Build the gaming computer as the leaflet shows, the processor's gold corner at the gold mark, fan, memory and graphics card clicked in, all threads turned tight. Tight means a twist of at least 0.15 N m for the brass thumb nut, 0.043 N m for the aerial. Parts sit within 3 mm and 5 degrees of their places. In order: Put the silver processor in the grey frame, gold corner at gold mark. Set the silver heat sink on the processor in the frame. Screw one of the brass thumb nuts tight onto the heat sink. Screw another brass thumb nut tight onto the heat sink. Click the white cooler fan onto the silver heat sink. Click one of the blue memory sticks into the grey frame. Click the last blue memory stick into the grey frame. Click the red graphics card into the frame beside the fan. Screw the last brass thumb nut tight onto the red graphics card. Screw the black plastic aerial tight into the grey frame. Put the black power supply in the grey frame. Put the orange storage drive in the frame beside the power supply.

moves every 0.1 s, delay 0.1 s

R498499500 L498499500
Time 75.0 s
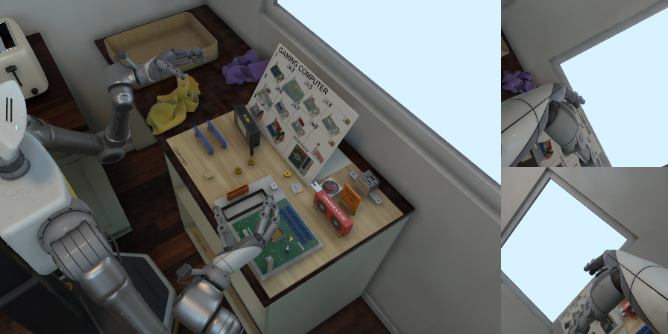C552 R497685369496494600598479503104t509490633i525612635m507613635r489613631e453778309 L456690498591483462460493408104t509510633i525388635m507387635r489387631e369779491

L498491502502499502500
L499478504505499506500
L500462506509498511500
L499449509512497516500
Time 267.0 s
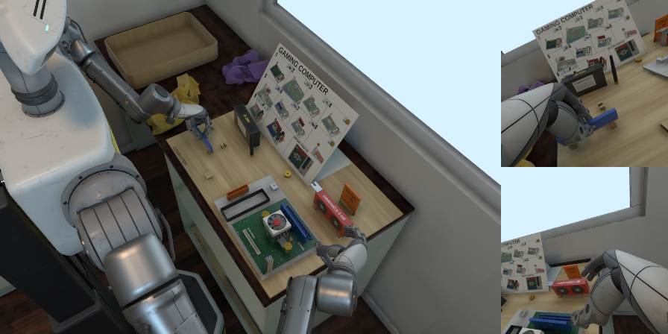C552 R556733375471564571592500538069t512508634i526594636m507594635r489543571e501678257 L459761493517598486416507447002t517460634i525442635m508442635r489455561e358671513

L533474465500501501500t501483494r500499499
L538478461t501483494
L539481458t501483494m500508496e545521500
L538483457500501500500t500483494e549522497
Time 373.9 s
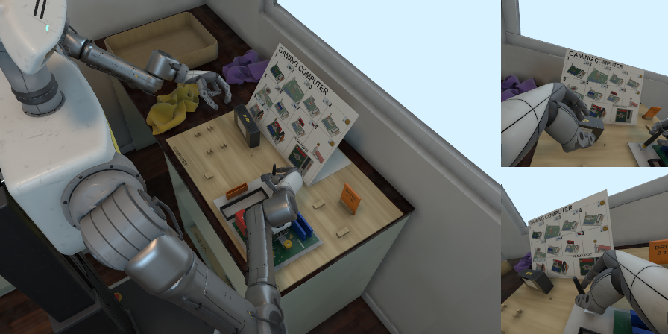C552 R520753443457562566583500555006t516535635i517566636m507547580r489543571e504713309 L476733502551564442425500434033t515474634i525425635m507425635r489457571e349672509

hold
hold
R500499499501500500500t501504500i501495500
Rt501506500i501493500
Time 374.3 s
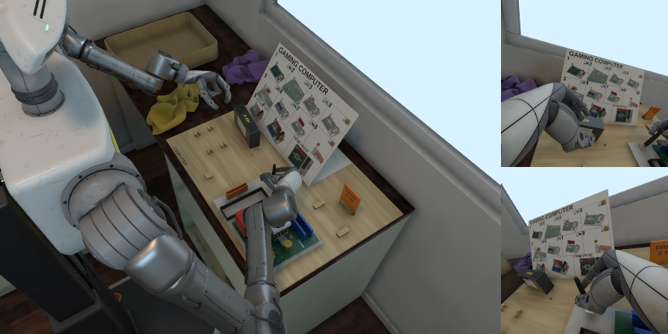C552 R520753443457561566583500555004t516536635i517565636m507547580r489543571e504714309 L476733502551564442425500434033t515474634i525425635m507425635r489457571e349672509

R499500499i501493500
Ri500499499
R499500499500500501500t501509497i502488496m500500499
Rt502518493i503479491m500500496r500500497
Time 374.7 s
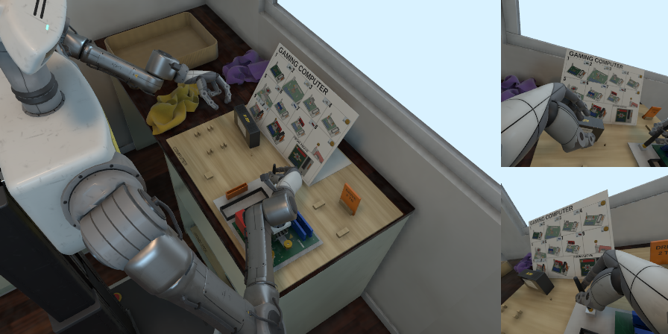C552 R520754443456561566583500555000t517540635i518563636m507547580r489543571e504714309 L476733502551564442425500434033t514474634i525425635m507425635r489457571e349672509

Rt502523490i504472488
R499499498t502523490m500500497r500500497
R499499498500503500500t502523491m500500497r500500497
R499498498500506500500t502522491i503474488m500500497r500500497
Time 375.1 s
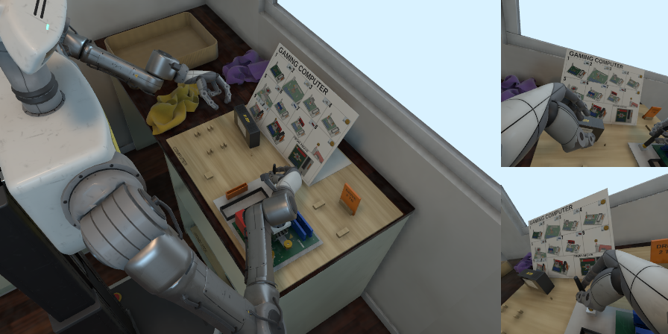C552 R520754443457561567584500554000t517541634i519561636m507548575r489544567e503715310 L476733502551564442425500434033t515474634i525425635m507425635r489457571e349672509

R498498497501509500500t502522491m500500497r500500497
R498498498501511499500t502522491m500500497r500501497e469518504
R497498497500513499500t502522491m500500497r500501497
R497499497500514500500t502522491m500500497
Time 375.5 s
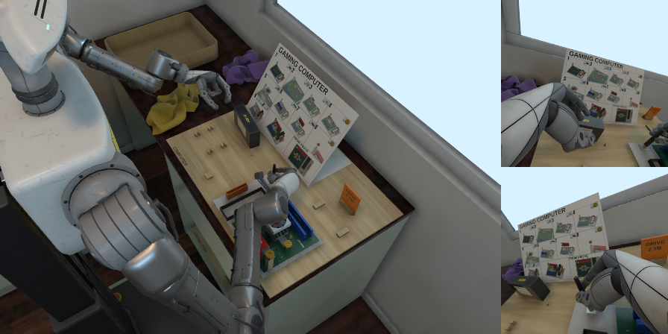C552 R520754443468561572591500541000t517541634i518562636m507548571r489544563e490722311 L476733502551564442425500434033t514474634i525425635m507425635r489457571e349672509

R497499498501514500500t502522491m500500497r500501498
R497498498501515500500t502522491m500501498
R497498498500515500500t502522491m500501498r500501499
R497499498500515500500t502522491r500501499e458511518
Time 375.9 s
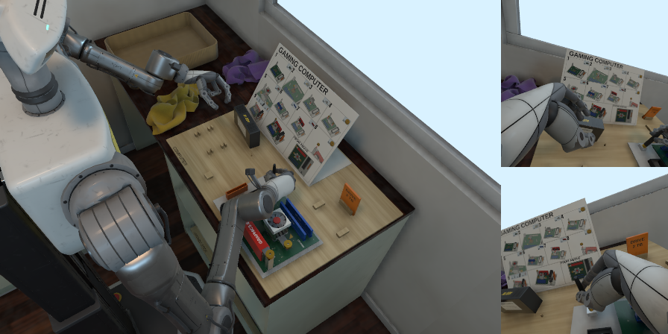C552 R520754443483561577598501521000t517541634i518562636m507549568r489545561e472729316 L476733502551564442425500434033t515474634i525425635m507425635r489457571e349672509

R497499497500515500500t502522491e466508517
R497499497500515500500t502522491e473505515
R498499498500513500500t502521491e479503513
R498498498500510500500t502521491e484502511
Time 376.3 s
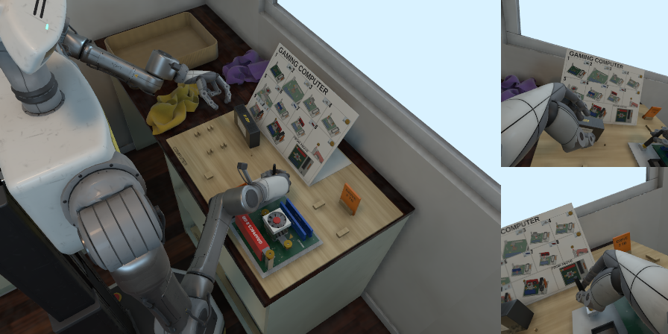C552 R520754443499561579600501501000t517541634i519562636m507549567r489546560e460731322 L476733502551564442425500434033t515474634i525425635m507425635r489457571e349672509

R498498497500506500500t502522491
R499499497t502521491
Rt502521492
Rt502521492
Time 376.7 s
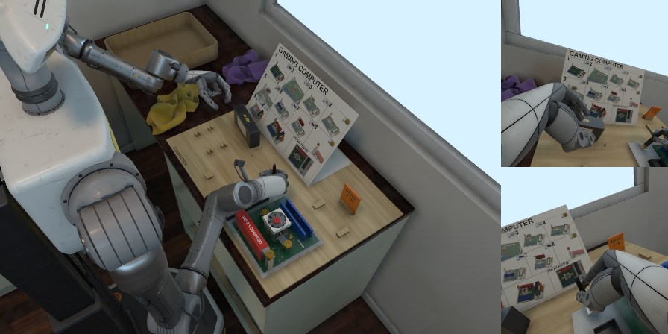C552 R520754443503561579600501496000t517541634i519562636m507549567r489546560e457731324 L476733502551564442425500434033t515474634i525425635m507425635r489457571e350672509

R500499498t502521492
Rt503521491
Rt503521491
Rt503521491
R500499499t503521492
Rt503521492
Rt503521492
Rt503521491
Rt502520492i503475489
Rt501510497i501488496
Rt500499500i499500500
hold
Ri500500499
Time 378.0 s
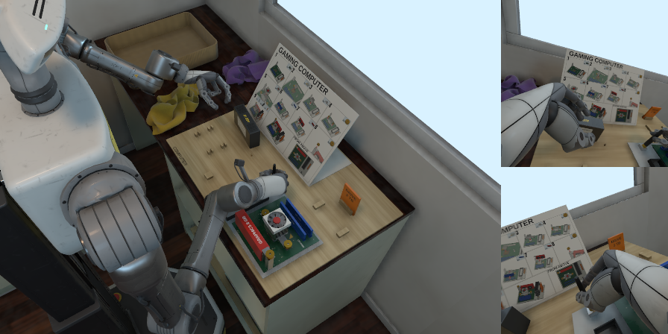C552 R520754443503561579600501496001t517539634i518563636m507549567r489546560e458731325 L476733502551564442425500434033t514474634i525425635m507425635r489457571e350672509

Rt500499500i501500500
Ri501501500
Rt499496500i500504500
hold
Rt500498500m500500501r500500501
Ri499501499m500499505r500498505
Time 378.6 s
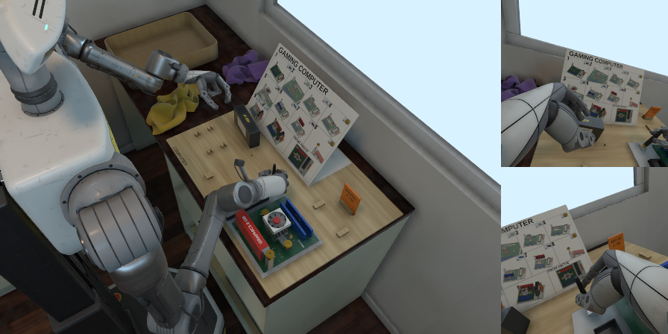C552 R520754443503561579600501496006t516535634i518567636m507549567r489546560e457731325 L476733502551564442425500434033t515474634i525425635m507425635r489457571e350672509

Ri499500499m500498508r500497507
Rm500499508r500498507
Rt500499500i499499500r500499506
Rm500501504r500500504
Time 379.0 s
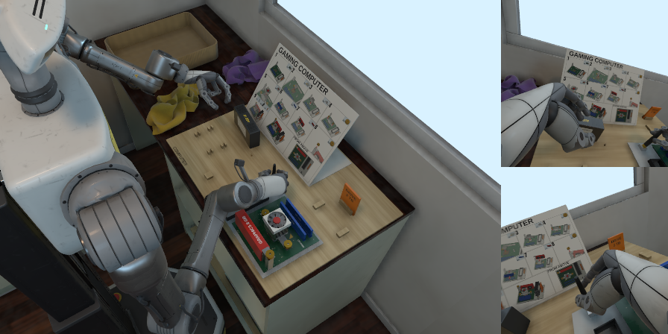C552 R520754443503561579600501496006t516535634i517567635m507547576r489543568e457731325 L476733502551564442425500434033t515474634i525425635m507425635r489457571e350672509

hold
Rm500500502 Lt500501500i500497501m500499501
Rm500500502 Lt498509502i501488503m500493502r500501507
Lt496522501i500479502m500480502r499497530
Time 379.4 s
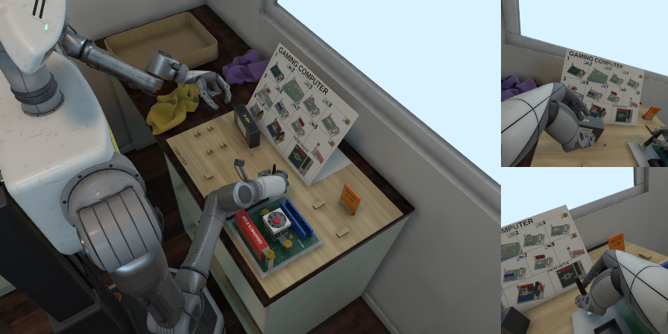C552 R520754443503561579600501496006t516535634i517567635m507547579r489543571e457731325 L476733502551564442425500434035t514475635i525423636m507424636r489457572e350672509

Lt495530499i499471499m500474501r498466555
Lt496526497i499477497m500473499r498435549
Li499486497m500481498r501438525
Lr502469503
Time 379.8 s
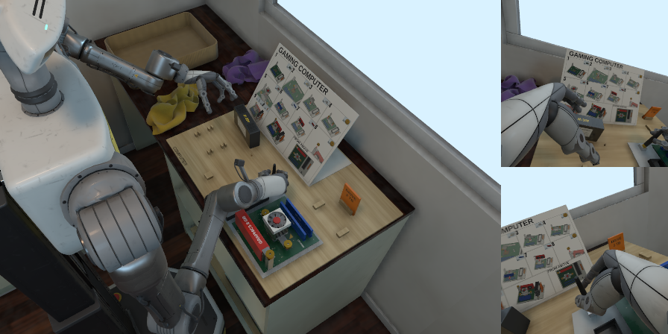C552 R520754443503561579600501496006t516535634i517567635m507547580r489543571e457731325 L476733502551564442425500434099t509507634i525391636m507394637r487409633e350672509

Li500497499r501487498
Lt500499501r500497499
R500494492e506499492 L505502501502502502500t501495501i500503501m500504500r500502499
R501487483e511498482 L512508505505505504500t501492501i500507501m500507500r500508500
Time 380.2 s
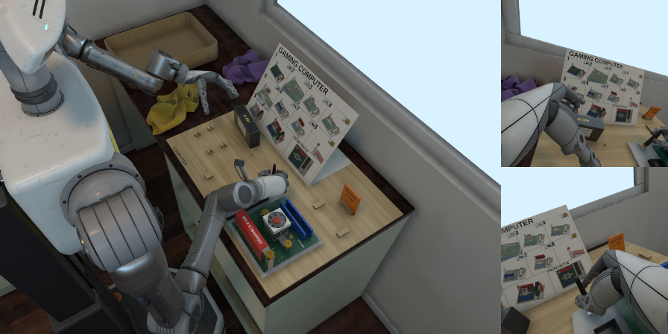C552 R520753443503561579600501496006t516534634i517567635m507547580r489543571e458731323 L476734502551564442425500434104t509510633i525388635m507387635r489389631e351671510

R506482472500498500500e516496471 L522514509509510507500t502490501i500509500m500510500r500510500
R512479463500496500500e523493460 L530519513512513509500t501493500i500509499m500510500r500510500
R518480455500494500500e531487451 L532520516514514509500i500508499m500511500r500510500
R523482451500492500500e537480445 L529519514514513508500t501497499i500509500m500511500r500505500
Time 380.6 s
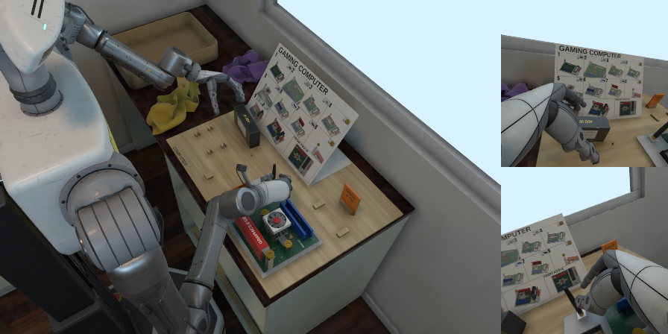C552 R523746430500561579600501499006t516534634i517566635m507547580r489543571e467728307 L486741507535576445416500446082t511498635i525400635m507400635r489402631e373663520

R525484450500490499500e540472442 L523514512513511507500t501494500i500505500m500505500r500505500
R527486449499490499500e541464442 L516509508510508505500t501491500i500505500m500504500
R528487450499490500500e541458444 L509505504506504503500t500496500r500503500
R529488450499490500500e539452447 Lt500487499i500509499m500506499
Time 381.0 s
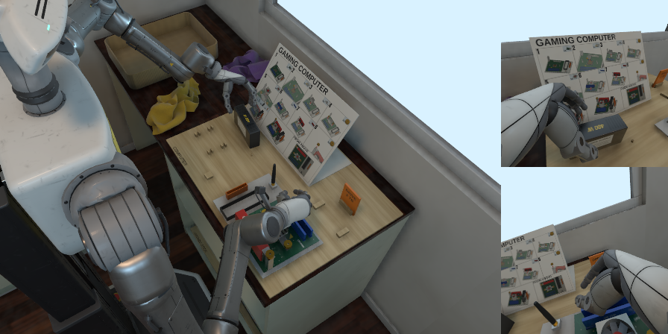C552 R534740410490562578599500513006t516534634i517566635m507547580r489543571e483714282 L494748512521586454409500459067t512491634i524408635m507408635r489408631e388657523

R530490451499490500500e537446451 Lt500500499i500501500m500501500
R530490451499490499500e534441456 Lt500498500i500501500m500501500
R530490452499490499500 Lt499504500i500496500m500498500
R528491455500491500500 Lt500501500i500498500
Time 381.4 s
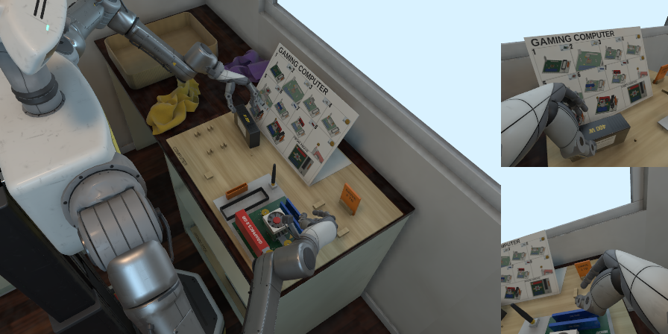C552 R546736389479564574596499527006t516534634i517566635m507547580r489543571e497690263 L495748512520587455409500459060t512488634i524412635m507411635r489409631e388657523

R523492462500492500500 Lt500501500m500499500
R517494471499494500500 L499499500
R510496482499496500500
hold
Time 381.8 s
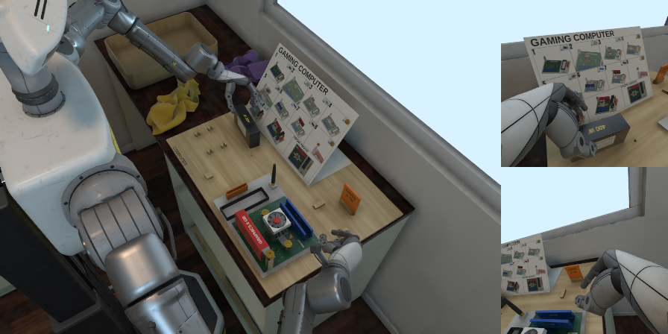C552 R555733374472564571593500537006t516534634i517566635m507547580r489543571e504673257 L495748512520587455409500459063t512489634i525410635m507410635r489409631e388657523

hold
hold
hold
hold
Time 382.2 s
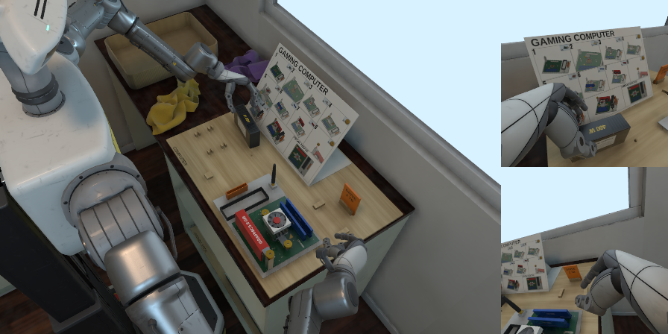C552 R555733374471564571592500538006t516534634i517566635m507547580r489543571e504672257 L495748512520587455409500459063t512489634i525410635m507410635r489409631e388657523

R498500500 L498500500
hold
R498500500
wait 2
R499499500 L501507495
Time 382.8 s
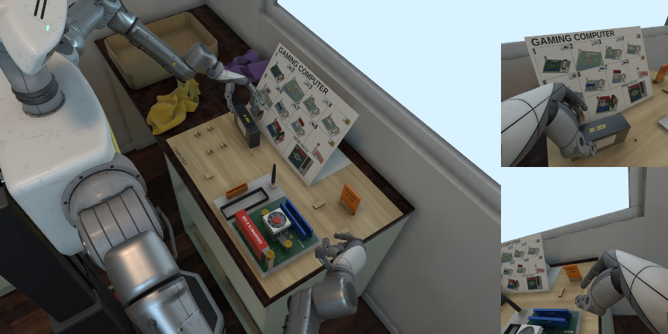C552 R555733374471564571592500538006t516534634i517566635m507547580r489543571e504673257 L495748513520587455409500459063t512489634i525410635m507410635r489409631e388657523

L504515490
L505522487
L505523487
L505519488
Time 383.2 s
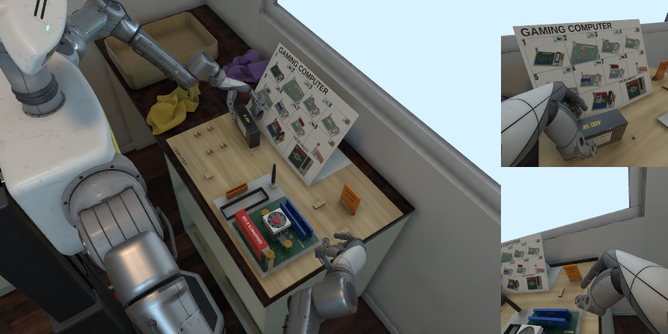C552 R555733374471564571592500538006t516534634i517566635m507547580r489543571e504673257 L497757508520587454409500459063t512489634i525410635m507410635r489409631e390666520

L503514491500500499500
L501507495
hold
hold
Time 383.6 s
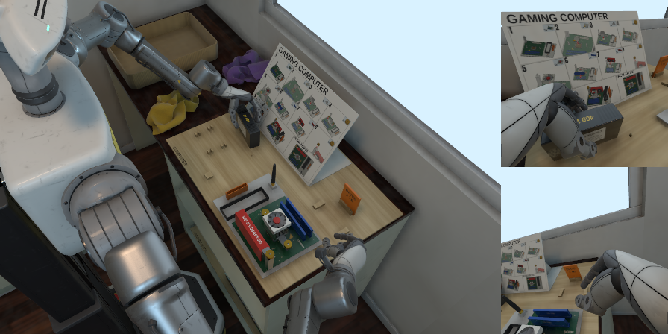C552 R555733374471564571592500538006t516534634i517566635m507547580r489543571e504673257 L498761506521586454409500459063t512489634i525410635m507410635r489409631e391670518

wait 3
L500498500
hold
L499499500
hold
hold
Lt501496500i500504500m500503500r500503500
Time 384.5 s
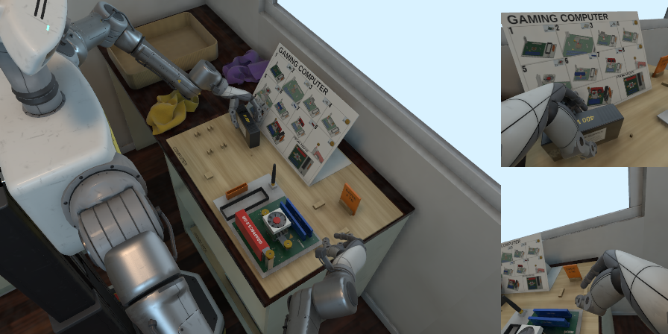C552 R555733374471564571592500538006t516534634i517566635m507547580r489543571e504673257 L498761506521587454409500459063t512489634i525410635m507410635r489409631e391670518

Lt501495500i500505500m500505500r500505500
Lt501495500i500505500m500505500r500505500
Lt501496500i500505500m500505500r500505500
Lt501496500i500505500m500505500r500505500
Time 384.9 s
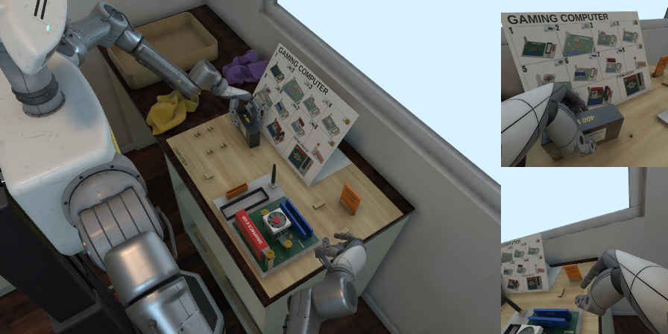C552 R555733374471564571592500538006t516534634i517566635m507547580r489543571e504673257 L498761506521587454409500459052t513483634i524416635m507415635r489415631e391670518

Li500505500m500505500r500505500
Lt501496500i500505500m500505500r500505500
Li500504500m500505500r500505500
Lt501496500i500504500m500505500r500505500
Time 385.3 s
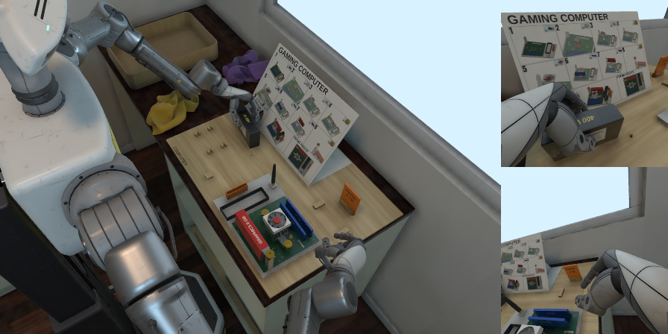C552 R555733374471564571592500538006t516534634i517566635m507547580r489543571e504673257 L498761506521587454409500459041t514479634i524422635m507422635r489421631e391670518

Li500504500m500505500r500505500
Lt500501500i500504500m499500500r500505500
Lt501491499i500504499m500502499r500502500
Lt503471492i499514496m500508497r500504499
Lt505454482i498523492m500514495r500507498
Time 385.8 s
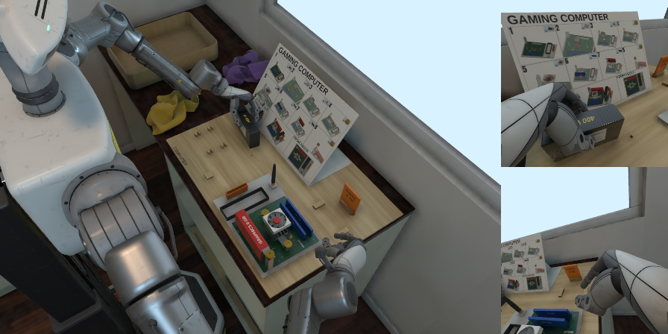C552 R555733374471564571592500538006t516534634i517566635m507547580r489543571e504673257 L498761506521587454409500459036t514477634i525425635m506424635r489424632e391670518

Lt506452479i498526491m500515495r500509498
Lt506451478i497528490m499517494
Lt506452478
Lt506452478r500509497
Lt506452478
L499493499500501500500t506451478
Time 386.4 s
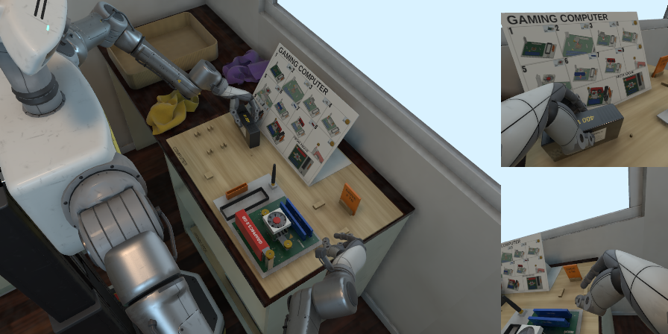C552 R555733374471564571592500538006t516534634i517566635m507547580r489543571e504673257 L498761506521587454408500460034t514475634i524425635m506425635r489425631e391670518

L499481497t506451478r500508498
L501471489500505500500t506451477
L500467476500512500500t506451477r500507498
L499472466500518500500t506451477
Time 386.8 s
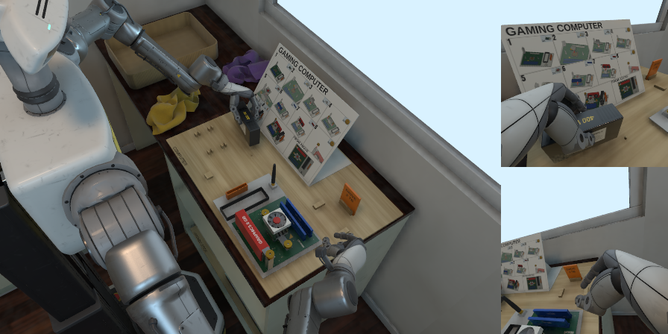C552 R555733374471564571592500538006t516534634i517566635m507547580r489543571e504673257 L498752501517587453405501468034t514475634i523425635m505425635r488425631e393661521

L499480463500520500500t505451477
L500487463500520500500t505451477
L500490463499520500500t505451478
L500491462499520500500t505451478
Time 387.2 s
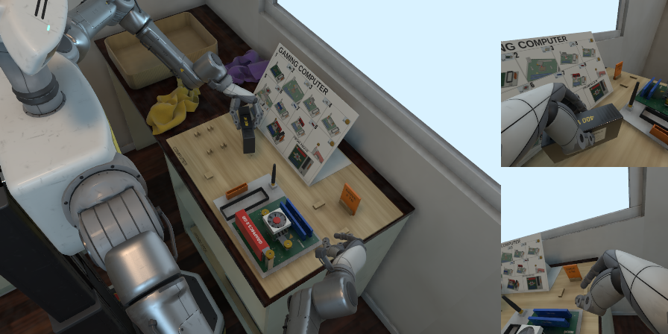C552 R555733374471564571592500538006t516534634i517566635m507547580r489543571e504673257 L497747485503586450400501496034t514475634i523425635m505425635r488425631e401653523

L500492462500520500500t505451477
L500493462500520500500t505451477
L500494461500520500500t505451478
L500495462500520500500t505451478e534497492
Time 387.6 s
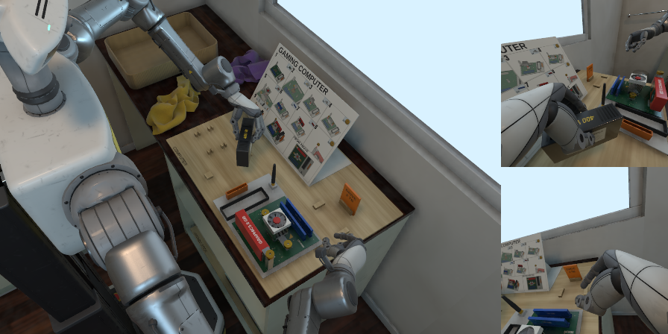C552 R555733374471564571592500538006t516534634i517566635m507547580r489543571e504673257 L497745469489586451403501524034t514475634i523425635m505425635r488425631e414650521

L500495462500520500500t504451478
L499495462500520501500t504451478
L500494462500520500500t504451478
L500495461500520500500t504451478
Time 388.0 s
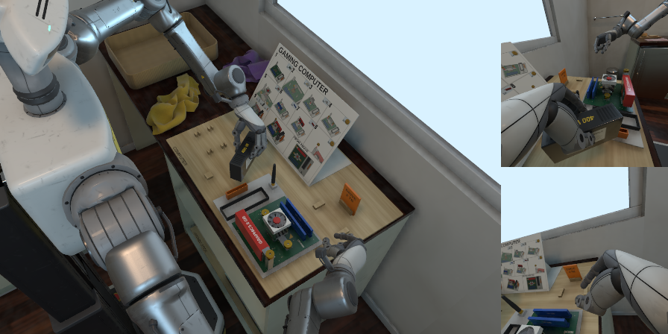C552 R555733374471564571592500538006t516534634i517566635m507547580r489543571e504673257 L497745454475586456414501551034t514475634i523425635m505425635r488426631e427648517

L500496461500520500500t504451478
L500497462500520500500t504451478
L499499462500520500500t504451478
L499502462499519500500t504451478
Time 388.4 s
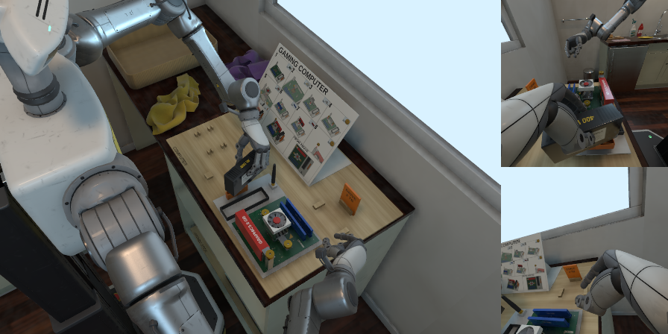C552 R555733374471564571592500538006t516534634i517566635m507547580r489543571e504673257 L496745437463586465432501574034t514475634i523425635m505425635r488426631e443648509

L499506463500518500500t503451478
L499509471500514500500t503451478
L499513483500508500500t503451478m501516495
L498511494500503499500t503451478
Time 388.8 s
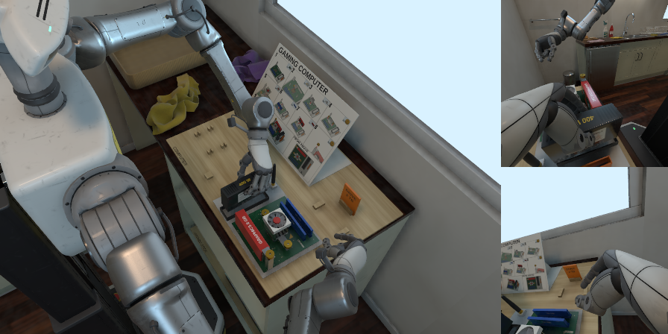C552 R555733374471564571592500538006t516534634i517566635m507547580r489543571e504673257 L496750425456586473449500586034t514475634i523425635m506425635r488425631e454652499

L498504499500501499500t503451478
Lt503451477
Lt503451477
Lt503451477
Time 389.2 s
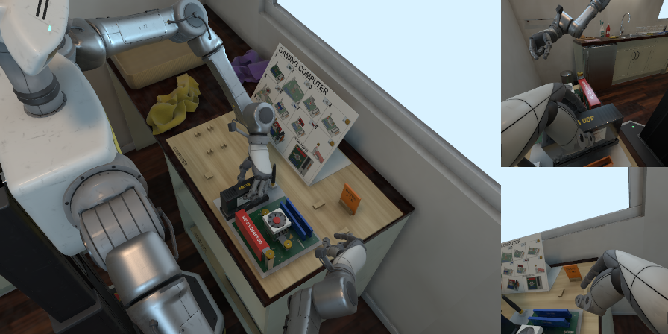C552 R555733374471564571592500538006t516534634i517566635m507547580r489543571e504673257 L496752425456586474450501586034t514475634i523425635m507425636r488425631e454654498

Lt503451477
Lt503451477
Lt502451478
Lt502451478
Lt502451477
Lt502451477m499516494
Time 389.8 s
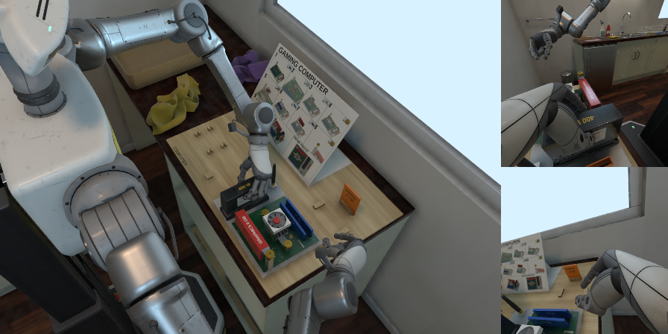C552 R555733374471564571592500538006t516534634i517566635m507547580r489543571e504673257 L496752425456586474449501586034t514475634i523425635m507425636r488425631e454654499

L499499501499501499500t502451477
L498502502t502451477
L498503502499501499500t502451478
L498503501t502451478i499528490
L499503500t502451478
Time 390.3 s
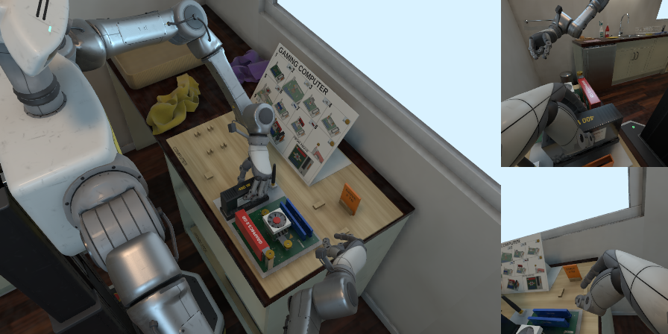C552 R555733374471564571592500538006t516534634i517566635m507547580r489543571e504673257 L496754426457586473451503587034t514475634i523425635m506425636r488425631e453656498

L499503500t502451477
L499503500t502451477i498527490
L499503500t502451477
L499503500t501451477
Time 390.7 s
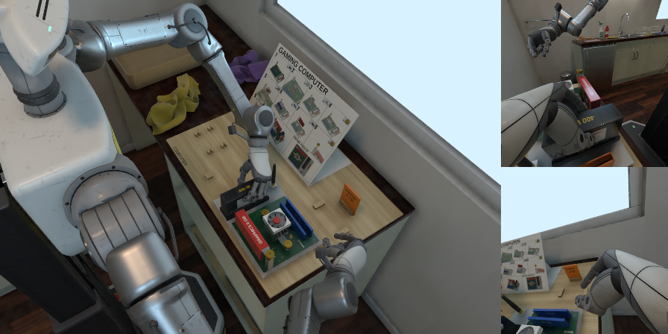C552 R555733374471564571592500538006t516534634i517566635m507547580r489543571e504673257 L496756426457586473450503587034t514476634i525426635m506425636r489425631e453658498

L499503501t501451477
L499503501t501451477
L499502500500501499500t501451477
Lt501451477
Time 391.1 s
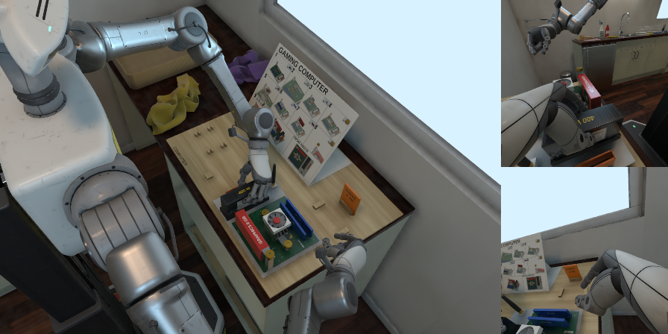C552 R555733374471564571592500538006t516534634i517566635m507547580r489543571e504673257 L496758426457586473450503587034t514475634i526426635m506425635r489425631e453660497

L498501501t501451478m500516494
Lt501451478
Lt501452478
Lt501452478
L499499501t501451478
L499497501t501451478
L499497501500500500500t501451478
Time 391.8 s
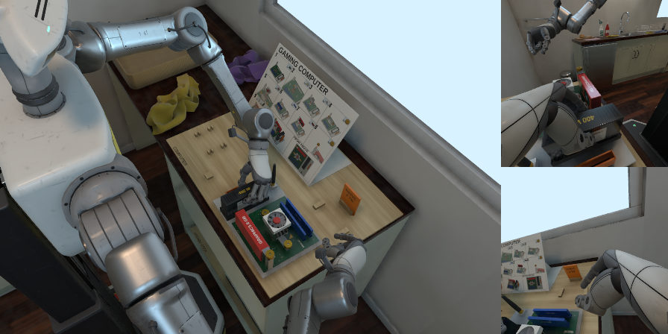C552 R555733374471564571592500538006t516534634i517566635m507547580r489543571e504673257 L496758426457586473450502587034t514475634i526425635m507425635r489425631e453660497

Lt501451477
Lt501451477
Lt501451478i496527490
L499500500t500462486i497521494m500512496r500505499
Lt499486497i499507499m500504499r500502500
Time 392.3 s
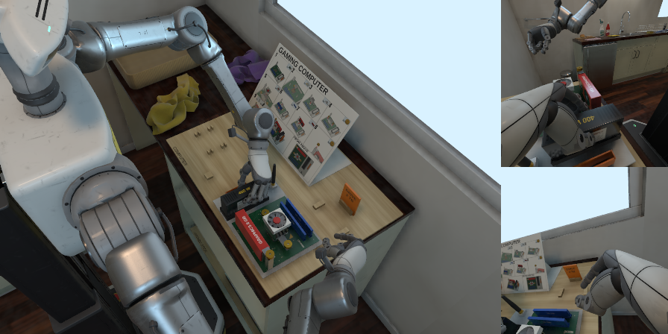C552 R555733374471564571592500538006t516534634i517566635m507547580r489543571e504673257 L496758425457586473450502587034t514475634i525425635m507425636r489425631e453660497

Lt500501500i501500500m499500500r500499500
Li501500500m500500499
Lt500501500m500499500r500499500
Li500500499r500499500
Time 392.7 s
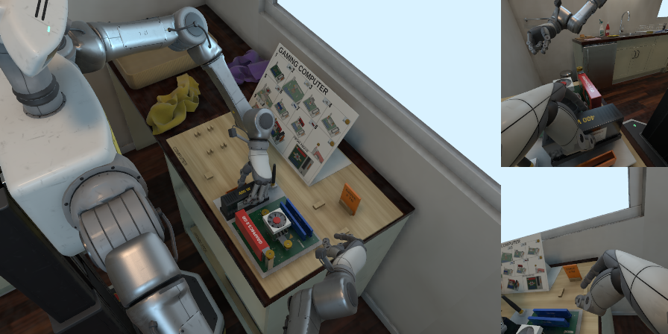C552 R555733374471564571592500538006t516534634i517566635m507547580r489543571e504673257 L496758425457586473450502587039t514478634i526423636m507423636r489423632e454660497

Lt500502499i500498499m500498500r500497500
Lt499506499i500494499m500494499r500494500
Lt499507500i499489500m500491500r500491500
Lm500492500r500491500
Li499496500m500496500r500495500
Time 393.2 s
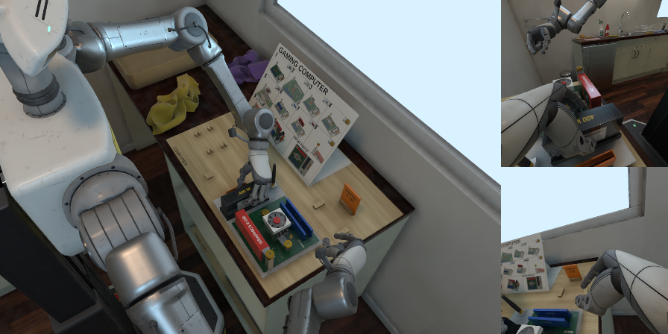C552 R555733374471564571592500538006t516534634i517566635m507547580r489543571e504673257 L496758426457586473450502587053t513484634i526414635m507415636r489415632e454660497

Li500501500r500499500
Lt500499500m500501500
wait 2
Rt500499501i500502501
Rt498490503i500514503m499500512
Rt496474502i502527502m498512534
